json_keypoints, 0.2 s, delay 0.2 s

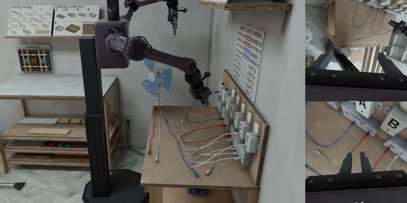R 557 -315 1079, 44 32 -84, 60 -80 1, 20. L 460 260 1408, 6 -49 -87, -7 -87 49, 110. Base. Camera 203 -1640 1622, 4 93 -37, 100 -5 -1
{"right": {"points": [505.0, -353.6, 1179.5, 545.6, -299.1, 1078.6, 569.4, -330.6, 1079.0]}, "left": {"points": [451.9, 319.0, 1511.8, 454.8, 203.3, 1439.6, 464.4, 316.2, 1375.9]}, "base": [0.0, 0.0, 0.000]}

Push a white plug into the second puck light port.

{"right": {"points": [469.4, -269.6, 1153.9, 486.5, -203.8, 1053.1, 520.3, -224.2, 1053.2]}, "left": {"points": [452.2, 319.3, 1511.7, 455.1, 203.5, 1439.5, 464.7, 316.4, 1375.8]}}
